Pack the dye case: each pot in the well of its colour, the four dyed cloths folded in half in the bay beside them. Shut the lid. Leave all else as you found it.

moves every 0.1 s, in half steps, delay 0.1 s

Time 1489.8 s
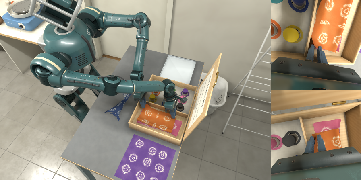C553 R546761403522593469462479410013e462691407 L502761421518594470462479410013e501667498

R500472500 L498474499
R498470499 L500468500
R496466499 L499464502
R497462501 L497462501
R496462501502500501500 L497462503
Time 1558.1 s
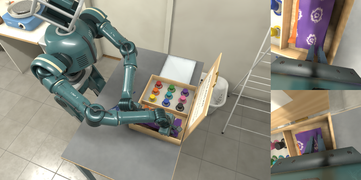C553 R541761379540591508462525411013e446695367 L494761397529595513463524410013e482687462

R497494491 L496494492e493540502
R497486495 L499488496500500500500e497522503
R499478497 L500480500e504500501
R502466501 L502468501
R501456503 L502458501
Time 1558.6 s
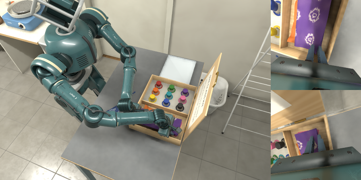C553 R541758377540591508462525411013e445694365 L494758396529595513462524411013e481694463

R499446502 L503448505
R494440500 L501444509
R481442492 L498446520
R467454484 L496454534
R455468478499502502500 L493468544499492502500
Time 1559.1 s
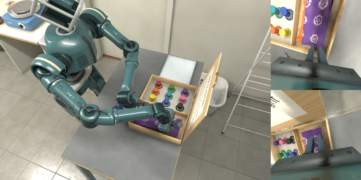C553 R539744377540591508462525411013e443687361 L494745398530595513462524411013e486687466

R448482473501506504500 L492482552497482503500
R444490470503512505500 L490492558494472506500
R442494470504518508500 L490496560493466508504
R442494471503520509500 L490498560493464508500
R443494476503520509500 L490498558491466508503e533498554
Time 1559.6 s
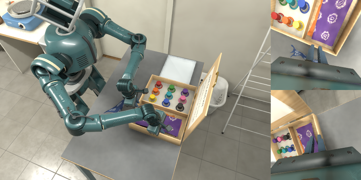C553 R525739369537593506454524415013e431683351 L491740412524596513478519404017e497686478

R440496484503520509500 L491498556494466506500e530494553
R437496493503520509503 L492498554494468506503
R437498508505520510500 L490498551494468506500
R440502519505518510504 L491500550494470506503
R444504526503518509500 L492502546494472506500
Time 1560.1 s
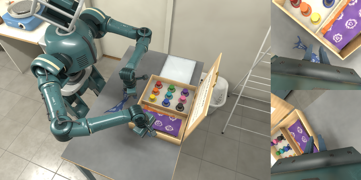C553 R508738366530595503437522426016e419681344 L489739427514598511508510401023e504687493

R444502531503520509500 L493506544494472506500
R445502535503520509500 L493512542494474506500
R446502533503520509505 L494514538494476505504
R446502533503520509500 L496516534494476505500
R446502533505518510500e485492495 L496518532496478505500
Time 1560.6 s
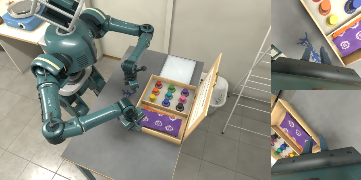C553 R493739374522597501422518440024e412680342 L487741439506600507532505406030e508691507

R444504533505518510500 L495520530496480505500
R446504533503520509505 L496520526494480505504
R445504535503520509500 L497520524495482503500
R445504535503520509503 L497518522497482503500
R448510538505520510500 L496516520497484503500
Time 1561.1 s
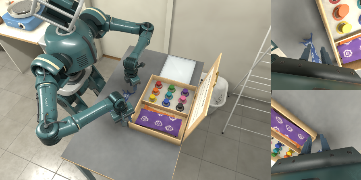C553 R478739383514599501411513456029e408679340 L486746447501600503550502413034e508695517

R456518541505520510500 L498516518497486503500
R462524543503518509500 L499514516497488503500
R470530543503518509500 L499514516497488503500
R479532542503518509500 L498512514497488501500
R486532538504516508503 L498510512497490501500
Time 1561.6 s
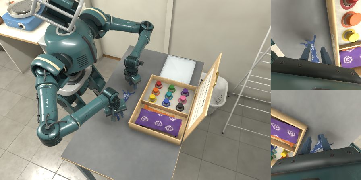C553 R466745394506600503404507473032e409682341 L485751452498600500561501421034e507698524

R487528534503512505500e526508510 L499508510499492502500
R489524528503510505500 L500508508499494502500
R493518521503508505500 L498506508497496501500
R495516517501508503500 L498504506497496501500
R496512513499506502500 L501502504500496500500
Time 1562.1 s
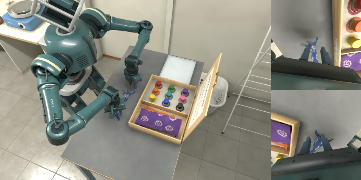C553 R463752402500600505401501484035e415685343 L485753454497600498567500425034e506700529

R498506508 L501502503
R499502502
R500502500502500501500
hold
R500500500
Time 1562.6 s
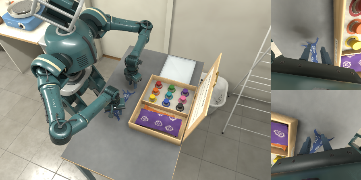C553 R462754404500600505401500487035e416686343 L485753455497600497568500427034e506700529

R500500500500500500496 L500500500500500500497
R500502500 L500504500
R500506500 L500508500
R500516500 L504516501497498501500
R501526498502500501500 L506524502
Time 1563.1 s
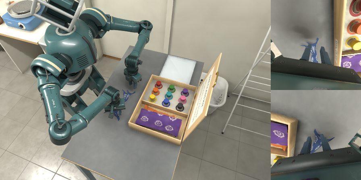C553 R462754404499600506401500487031e416687343 L485754455497600497568500427031e506700529

R503534499 L506534502497498501500
R501538498503500499500 L506538500
R500540500504500499500 L506540502499500502500
R500538500 L504538501497500503500
R500532500502500501500 L502532501
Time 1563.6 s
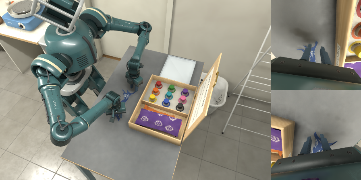C553 R463763404499600508401500487031e415691344 L487763455495600495569500427031e505704531

R500524500 L502524501497498501500
R500518500 L500516500
R500510500 L499512502
R500506500 L500506500
R500502500502500501500
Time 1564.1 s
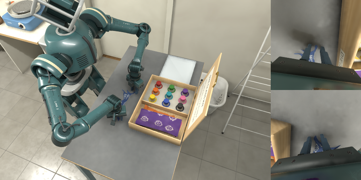C553 R463770404499600509401500487031e416694345 L487769455494600494570500428031e503707533

hold
hold
hold
L500502500
R503502499 L501502498
R503504499 L501504498
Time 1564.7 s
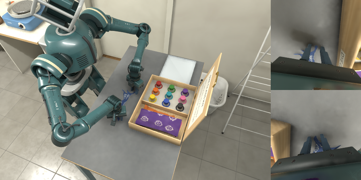C553 R463770404499600510401500487031e415694345 L487769455494600494570500428031e503707533

R500504500 L500504500
R500504500 L500504500
R500504500 L500504500
R500504500 L500506500
R500504500500500500493 L500506500500500500494
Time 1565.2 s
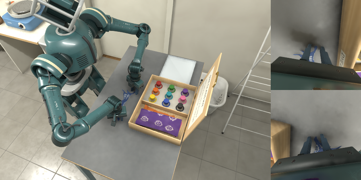C553 R463771404499600510401500487031e416695345 L487770455494600494570500428031e503708532

hold
L497504503
L497504503
R498504499500500500493 L497504503501500503492
hold
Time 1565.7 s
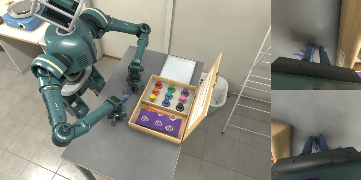C553 R463771404499600510401501487024e416695345 L487770454495600493570499428025e503708532

R498502499499500502492 L497504503502500501492
hold
R498502499500500500496 L497504503502500501496
hold
R497502501500500500497 L496506505501500503497
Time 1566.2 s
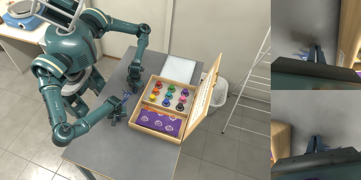C553 R463771404500600509401501487004e416695345 L488770454495600493570499428005e503708532

R497502501499500502504
L497504503
hold
R500504500500500500495
hold
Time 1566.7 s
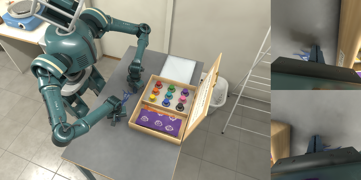C553 R463771404499600509401500487003e416695345 L488770454494600493569499428002e503708532

R500502500 L497506503
hold
L497504503
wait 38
R499500502 L495502503
R497496501 L494498505
R497488501 L495490503
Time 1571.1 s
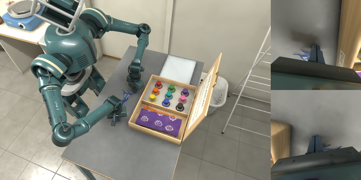C553 R463771404499600509401500487002e416695345 L487770455494600494570500428002e503708532

R497478501 L497480501
R497470503 L496470501
R495466503 L496466501
R495458503 L494458500
R495452503 L496452501
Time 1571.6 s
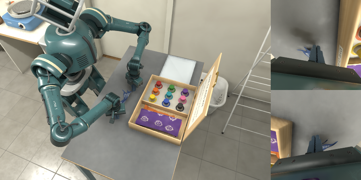C553 R462764404499600509401500487002e415692344 L486763455494600494570500428002e504705533

R497448501 L496448501
R497448501 L496448501500500500500
R499448502 L496448499
R502448501500498500500 L496448499500498500500
R507444498500496500500 L496446499500494500500
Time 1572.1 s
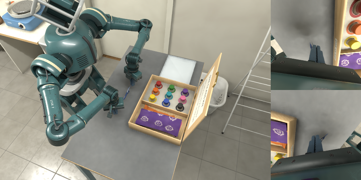C553 R461750405499600509401500487002e414687343 L485749455494600494570500428002e506700532

R509440497500492500500e504468499 L494440500500492500500
R516416495500486500500e510454501 L491418501500486500500
R502444494498484506500 L484444512505490504500
R518450491497484501500 L489450503502484501500
R525450487497482501500 L490448497500482500500
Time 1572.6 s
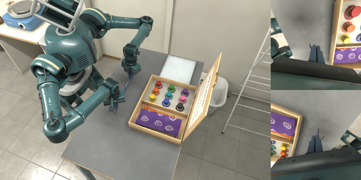C553 R464735404499600508403501478002e415679342 L482735456495600493576499435002e508693531

R533452483496480501500 L492450493500478500500
R541456477496476501500 L493456487500476500500
R549462469496472501500 L497462476500474500500
R556474461494472500500 L501474469500472500500
R561484458492470500500 L503482463500470500500
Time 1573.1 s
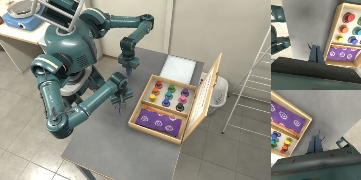C553 R474723398497600504410499457002e420674345 L481723452497600492588499453002e509687526

R563492459492470498500 L502490459498470499500
R562496461492470498500 L503498457496470499500
R562500461492468498500 L503500455498470499500
R564502463492468498500 L504500453499470497500
R563502465491470495500 L503502451499470497500
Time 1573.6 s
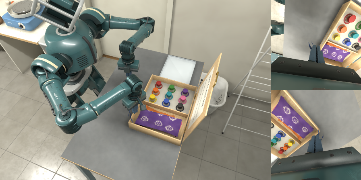C553 R492721387498600496426496433002e428673349 L482721441500600490598498480002e509685516

R563502467491470495500 L503502449496470499500
R562500469491468495500e531490522 L506500447496470499500
R561500471491468495500 L506500445497470497500
R559500472492470493500 L506500445497470497500
R558502474492470493500 L507500444499470497500
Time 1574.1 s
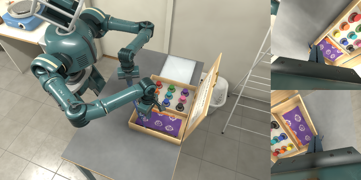C553 R509721379504599489448492415002e436671355 L483721427505599488600496508002e508684503

R558502476492468491500 L510500442499470497500
R557502480492468491500 L509502444497470497500
R555500484492468491500 L511502445497470497500
R553500491492470491500 L512500447497470495500
R550502495494472492500 L511500451497470495500
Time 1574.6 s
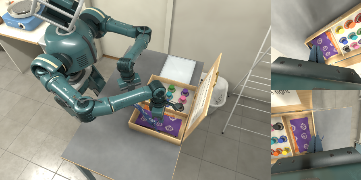C553 R524721373515598484473489404002e443672361 L486721411510599489593495536002e503682490

R547502498495472490500 L512502455497472495500
R542502500495474490500 L514502460499476497500
R537502501496478492500 L513502464499478497500
R534502504498480493500 L511502470499480497500
R528502504498482493500 L512502474499484497500
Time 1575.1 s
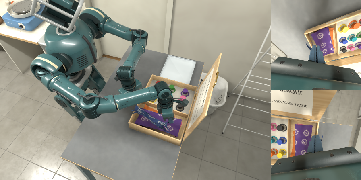C553 R536722373526595485496485401002e447673366 L489722400515598491581493558002e498680479

R522502503498486493500 L510502480499488497500
R518500502497490495500 L509502484499490497500
R516500503499492497500 L508500488499490497500
R510500503499494497500 L507500492
R506500502501496498500 L504500495501496498500
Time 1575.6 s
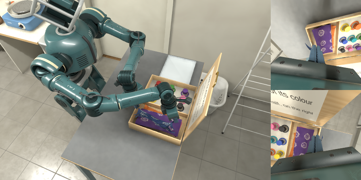C553 R541722374531594486506484401002e450674368 L492722396518598491574492566002e495679474

L501500498500498500500
R502500501500498500500
L500500500
hold
hold
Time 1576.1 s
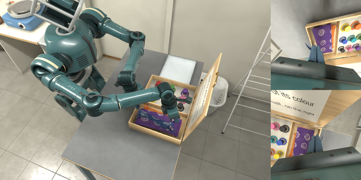C553 R542722374532594487508484402002e450674369 L492722395518598492574492567002e494679474

hold
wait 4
R499502502 L499502502
R501504504 L501504504
R502508507 L502506507
R505510510 L501508509
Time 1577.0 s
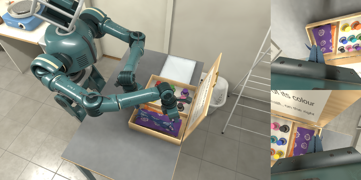C553 R542723375532594487507484402002e450674369 L492722395518598492574492567002e494679474

R507512513 L501512511
R507514513 L502514513
R508516513 L502514513
R508516515 L500514513
R506514514 L502514513
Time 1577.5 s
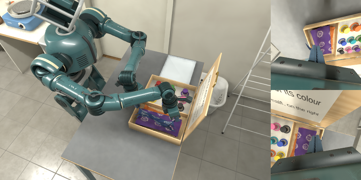C553 R543726378532594487508484402002e452676371 L492725398518598491574492567002e496681477

R505512512 L500512513
R505510510 L501508509
R504508508 L502506507
R503506505 L501506504
R501504503
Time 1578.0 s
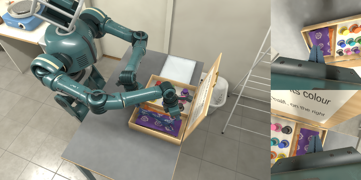C553 R545729381532594487508484402002e453677373 L493728401518598491574492567002e498683480

L499500502
hold
L500500500
hold
hold
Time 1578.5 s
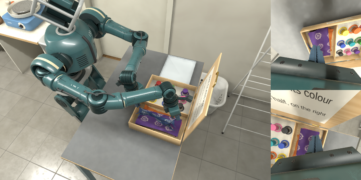C553 R545730381532594487507484402002e453678374 L493729402518598492574492567002e498683480

hold
hold
hold
hold
hold
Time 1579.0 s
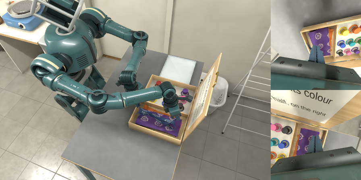C553 R545730381532594487508484402002e453678374 L493729402518598492574492567002e498683480

hold
hold
hold
hold
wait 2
R500504500 L500502500
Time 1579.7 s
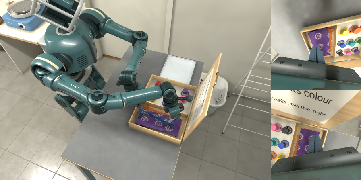C553 R545730381532594487507484402002e453678374 L493729402518598492574492567002e498683480

R500508500 L500506500
R500512500 L499514502
R502518501 L501520503
R501526503 L501526503
R501532503 L501530503
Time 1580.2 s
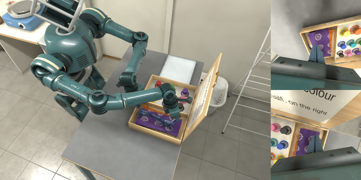C553 R545733381532594487507484402002e453679374 L493732402518598492574492567002e498685480

R501536504 L501536504
R503536509 L503538509
R506536514 L504536514
R507536517 L507536517
R509534519 L509534519
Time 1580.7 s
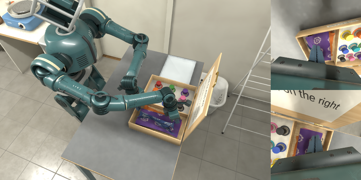C553 R546743384532594487508484402002e455684376 L494742404518598492574492567002e499690482

R508532521 L509532524
R509532526 L509532526
R509528526 L509530524
R509530524 L509530524
R510530522 L509530526
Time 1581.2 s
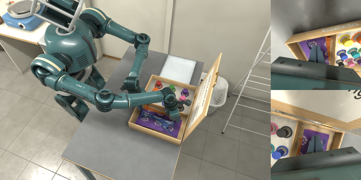C553 R548751390532594487507484402002e457688382 L496750410518598491574492567002e501694488

R509528524 L509528524
R508526521 L509524519
R507522517 L507524519
R508518515 L505520516
R505514512 L505514512
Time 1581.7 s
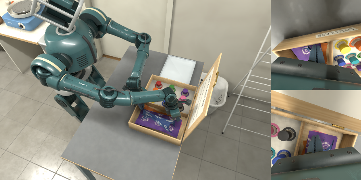C553 R551758395532594487507484402002e460692390 L499758416518598491574492567002e503698494

R503512509 L503510509
R502508507 L502508507
R503504505 L501506503
R502502501
L500500500
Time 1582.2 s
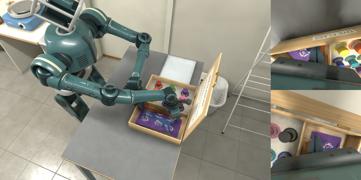C553 R551761397532594487507484402002e461694394 L499760418518598491574492567002e503699497

hold
hold
hold
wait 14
R501502503 L501504503
R501506504 L503506505
